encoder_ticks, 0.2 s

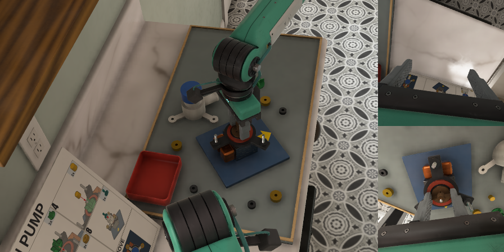R joints 93 48 -96 109 -89 86 30, 550 -218 98, -1 1 -100, 53 -85 -1, 36. L joints 91 41 -77 103 -86 103 -117, 574 184 210, 0 0 -100, 0 100 0, 110. Torso joints 690. Base. Camera 495 464 980, 15 -61 -78, -99 -11 -10
3101,2594,958,3294,1031,3022,2385,36,3081,2510,1174,3219,1065,3222,715,110,690,0,0,2048

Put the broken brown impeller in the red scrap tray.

3117,2594,970,3294,1049,3040,2384,0,3081,2510,1174,3219,1065,3222,715,110,690,0,0,2048
